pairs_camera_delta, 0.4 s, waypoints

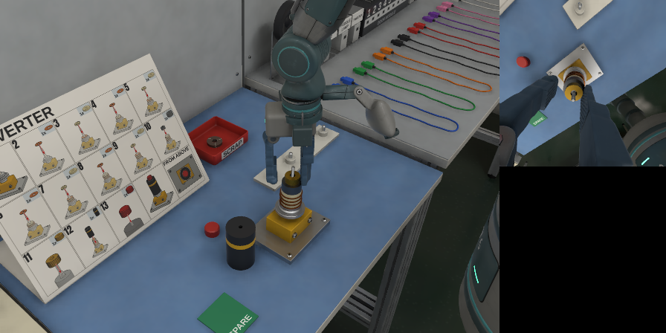R 93 16 927, 6 77 63, 100 -3 -6, 42. Base. Camera 748, 1 -77 -64

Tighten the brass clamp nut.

position x=-6 y=-8 z=+9 rotation rx=+1.0 ry=-41.4 rz=-34.6 grip=-26 | base forward=+0 left=+0 turn_left=+0.0
